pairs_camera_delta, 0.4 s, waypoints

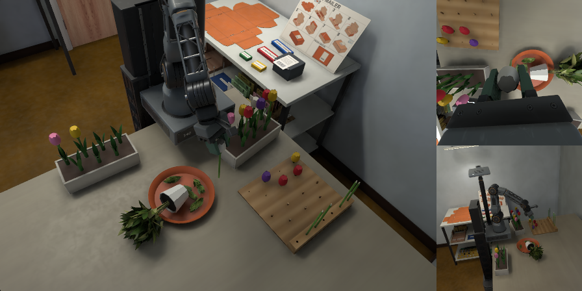R 2 2 972, 25 78 58, -63 58 -51, 34. Base. Camera 1058, 5 -64 -77

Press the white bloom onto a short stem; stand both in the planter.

position x=-141 y=-50 z=+9 rotation rx=-0.3 ry=+4.4 rz=+6.2 grip=-6 | base forward=+0 left=+0 turn_left=+0.0
